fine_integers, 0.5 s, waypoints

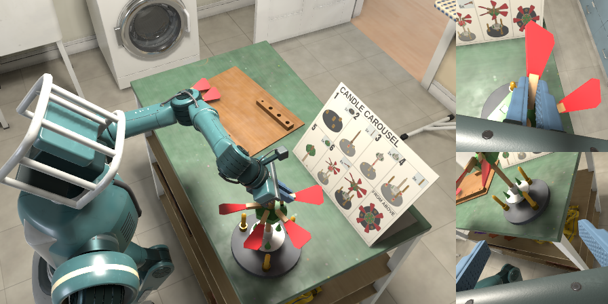R 318 -363 215, 57 65 -50, 58 -75 -31, 110. L 532 -104 274, 65 -11 -75, -20 -98 -2, 11. Base. Camera 224 -644 1180, 17 61 -77, 96 -27 0
31791,-36289,21502,-22476,-5466,-10993,11000,53218,-10401,27417,28783,-2983,10969,1056,0,0,0

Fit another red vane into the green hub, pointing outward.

31758,-36280,21520,-22474,-5468,-10999,11000,53589,-10273,25907,28857,-2901,11062,0,0,-1,0
